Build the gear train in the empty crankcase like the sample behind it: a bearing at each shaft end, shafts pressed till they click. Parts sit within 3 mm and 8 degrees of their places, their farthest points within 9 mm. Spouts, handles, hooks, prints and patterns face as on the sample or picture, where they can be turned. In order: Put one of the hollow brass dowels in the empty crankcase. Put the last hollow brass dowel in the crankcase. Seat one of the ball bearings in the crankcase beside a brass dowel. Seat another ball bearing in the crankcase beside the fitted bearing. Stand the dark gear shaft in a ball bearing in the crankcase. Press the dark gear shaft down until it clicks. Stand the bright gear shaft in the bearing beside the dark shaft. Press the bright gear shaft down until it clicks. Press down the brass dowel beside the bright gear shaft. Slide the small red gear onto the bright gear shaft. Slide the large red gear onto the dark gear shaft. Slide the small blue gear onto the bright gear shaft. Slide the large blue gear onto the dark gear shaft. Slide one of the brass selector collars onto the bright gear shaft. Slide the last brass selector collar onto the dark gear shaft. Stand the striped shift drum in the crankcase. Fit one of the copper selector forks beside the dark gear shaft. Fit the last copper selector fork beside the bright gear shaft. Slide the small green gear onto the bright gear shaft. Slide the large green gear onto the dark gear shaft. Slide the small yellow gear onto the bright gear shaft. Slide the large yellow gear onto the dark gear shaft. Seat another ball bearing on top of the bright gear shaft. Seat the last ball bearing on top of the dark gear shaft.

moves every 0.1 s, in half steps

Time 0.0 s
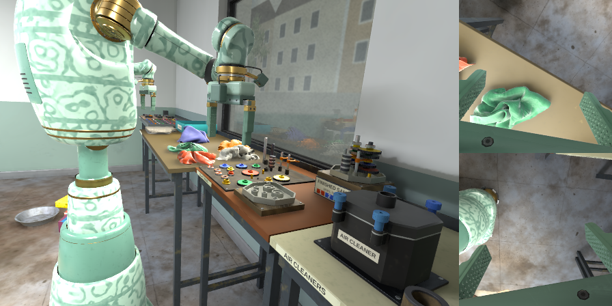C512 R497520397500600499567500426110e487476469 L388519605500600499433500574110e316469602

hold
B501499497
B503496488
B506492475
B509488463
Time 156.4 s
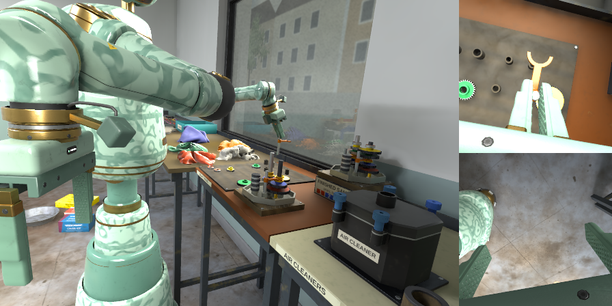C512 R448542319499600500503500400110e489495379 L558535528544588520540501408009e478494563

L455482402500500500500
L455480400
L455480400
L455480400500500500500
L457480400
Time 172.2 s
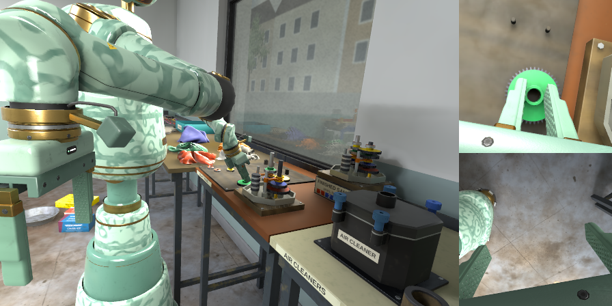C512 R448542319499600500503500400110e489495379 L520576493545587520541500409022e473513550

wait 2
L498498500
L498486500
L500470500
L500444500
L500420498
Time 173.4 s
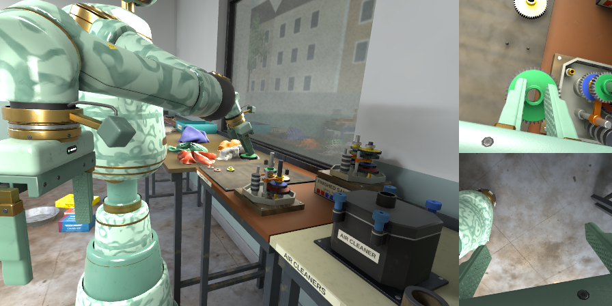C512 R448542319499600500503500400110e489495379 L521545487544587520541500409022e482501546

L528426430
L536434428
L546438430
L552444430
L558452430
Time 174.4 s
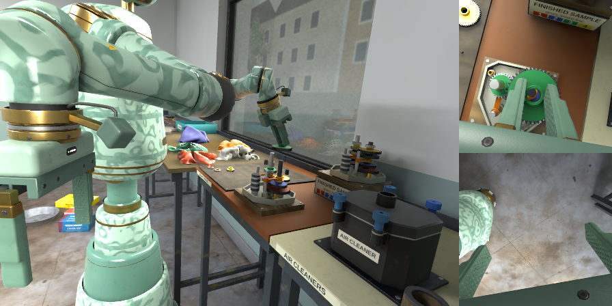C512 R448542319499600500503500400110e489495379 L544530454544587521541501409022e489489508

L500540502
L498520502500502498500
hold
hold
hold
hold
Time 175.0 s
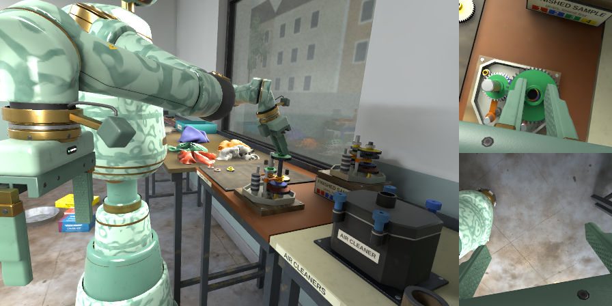C512 R448542319499600500503500400110e489495379 L545538454545587520540500408022e488492509

L500502500
L500506500
L498508500
L498510502
L498516502
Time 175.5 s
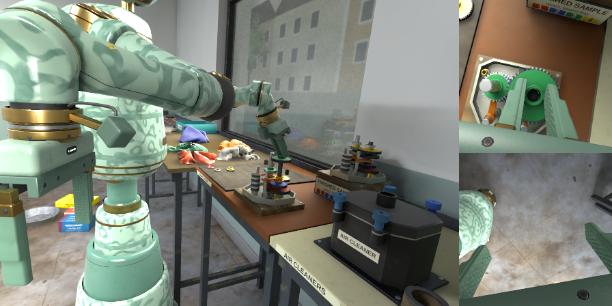C512 R448542319499600500503500400110e489495379 L545540454545587520540501408022e488493508

L498524500
L500528500
L498532500
L498540500
L498544500
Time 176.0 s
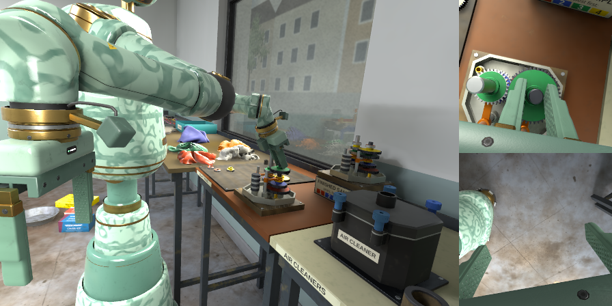C512 R448542319499600500503500400110e489495379 L545549454545587520540501409022e486496507

L498532500
L498514500
hold
hold
hold
L500502500500500502510
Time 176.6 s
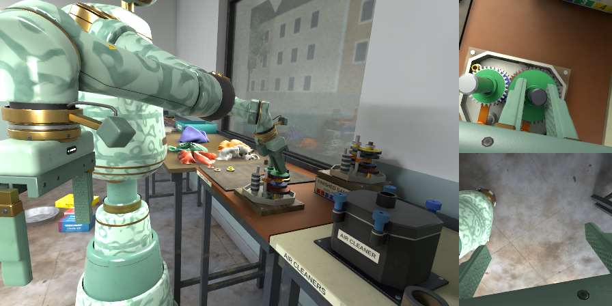C512 R448542319499600500503500400110e489495379 L545554454545587520540500408022e486498507

L500502500500500502508
L500498500
L498484500
L498468500
L500444500
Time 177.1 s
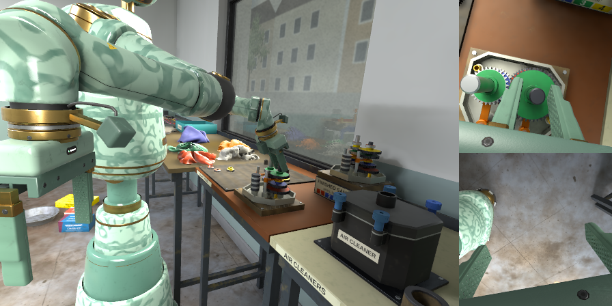C512 R448542319499600500503500400110e489495379 L545551454544587520540501408030e486497507

L500422502
L496406508
L490406520
L478436548
L465476576e507502586
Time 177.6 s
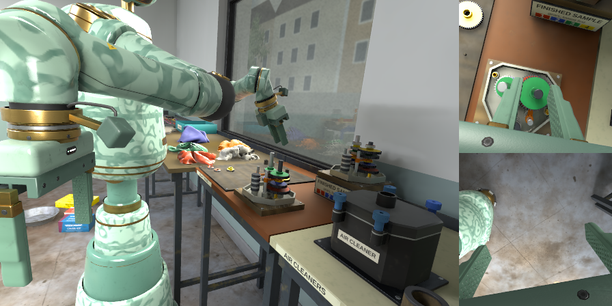C512 R448542319499600500503500400110e489495378 L542529459545587520540500408030e490491515

L459512590
L457534592
L457544590
L457546588
L457546590
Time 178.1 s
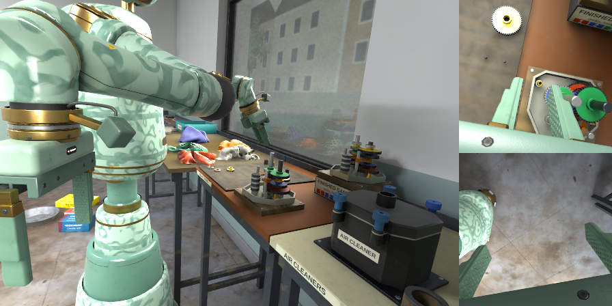C512 R448542319499600500503500400110e489495378 L532537483545587520540500408030e486497541

L457548590500498500505
L457548590
L457546590
L457544588502500502500
L457542588
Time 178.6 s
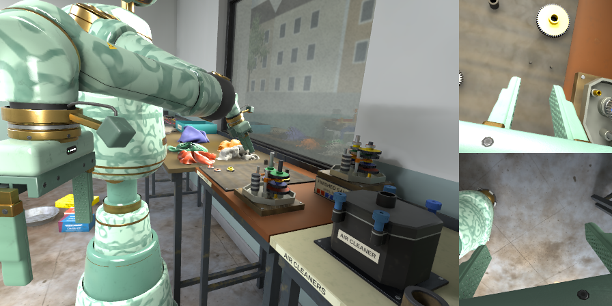C512 R448542319499600500503500400110e489495378 L521549507545587520540500409035e472502564

L459542588
L459544588
L459546588
L459546584
L466550572
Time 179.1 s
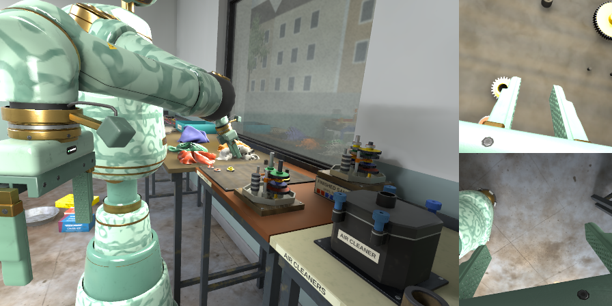C512 R448542319499600500503500400110e489495378 L510561530545587520540500409035e453500583

L474554558
L484548534
L494534510
L500518500
hold
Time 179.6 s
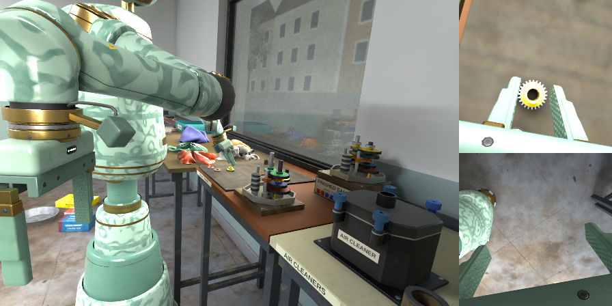C512 R448542319499600500503500400110e489495378 L506572538545587520540501409035e447500586

hold
hold
L500504500
L500510500
L498516500
L498518500
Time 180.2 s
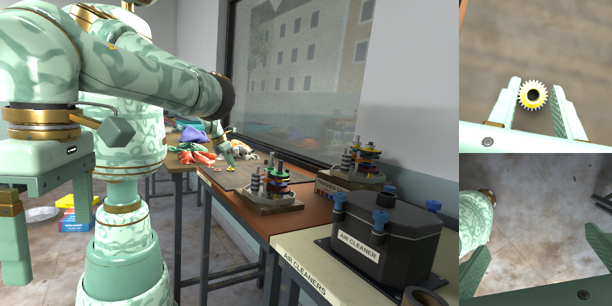C512 R448542319499600500503500400110e489495379 L506574538545587520541501409035e447501586

L500512500
L500506500
hold
hold
L500498500500500500465
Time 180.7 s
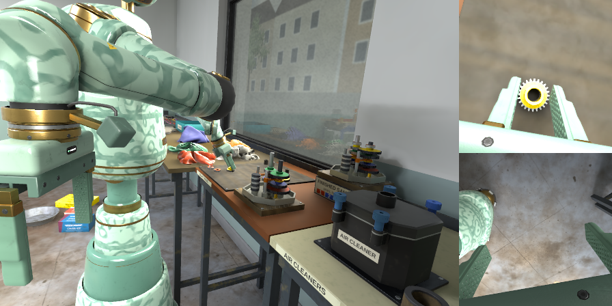C512 R448542319499600500503500400110e489495379 L506576538545587520541501409035e447502585

hold
hold
hold
hold
L500486498
L502470494
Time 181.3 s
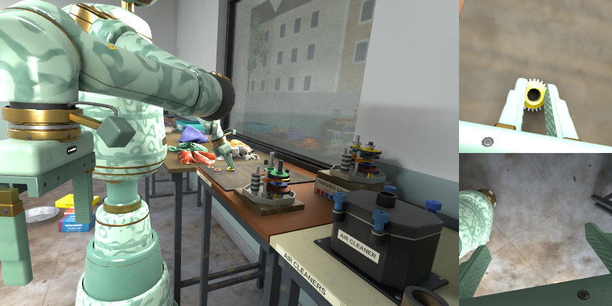C512 R448542319499600500503500400110e489495379 L506575538545587520540501409022e447502586

L512454474
L522444450
L532442428
L539444418
L541446414
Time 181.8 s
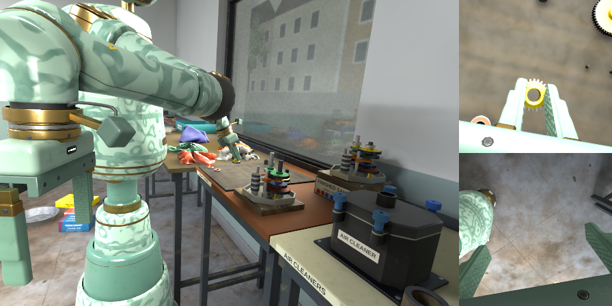C512 R448542319499600500503500400110e489495379 L512563526545587520540501409022e458504578

L539448414
L539448414
L541446414
L541448414
L539448414
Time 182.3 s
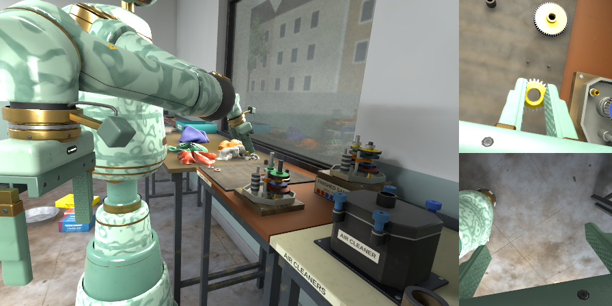C512 R448542319499600500503500400110e489495379 L524547500544587521541501409022e476503557

L539446414498500498500
L539446414
L539448414
L539450414
L539464418
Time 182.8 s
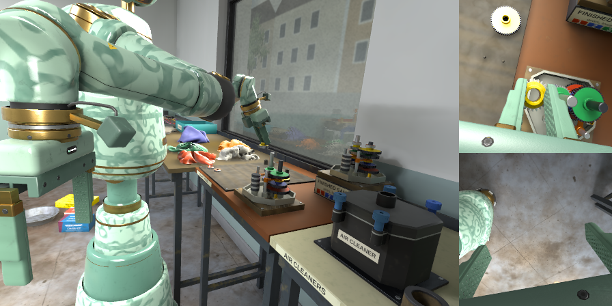C512 R448542319499600500503500400110e489495379 L533535479545587520541501409022e488495534

L532482428
L520506456
L508522486
L500520502
hold
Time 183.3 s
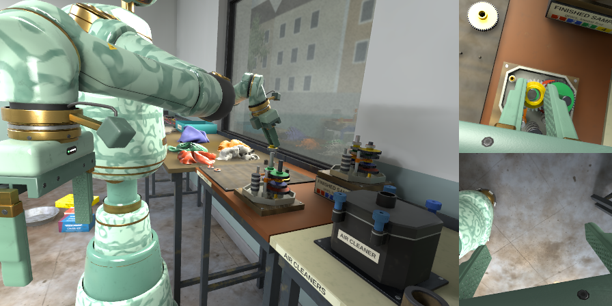C512 R448542319499600500503500400110e489495379 L539534466545587520541500409022e489494523

hold
hold
L498504500
L498508500
L498510500
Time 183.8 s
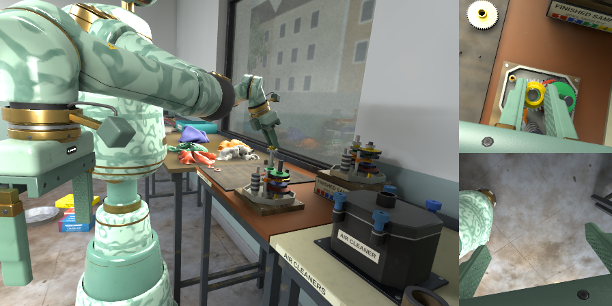C512 R448542319499600500503500400110e489495379 L539536467545587520541500409022e489495523

L498512500
L500518500
L498524500
L498530500
L498534500
